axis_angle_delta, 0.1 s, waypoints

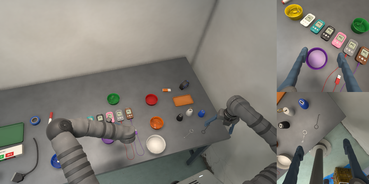R 435 -385 193, 0 0 -100, -42 -91 0, 124. L 514 238 95, 46 39 -80, 60 -80 -4, 94. Camera 19 162 1227, 56 -9 -83, -10 -99 4

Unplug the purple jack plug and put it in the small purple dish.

right position: 0.0 0.0 0.0; rotation: -0.91 0.30 0.28 0.2
left position: 4.8 -7.6 0.1; rotation: -0.33 0.79 -0.53 24.8; gripper: 3.6
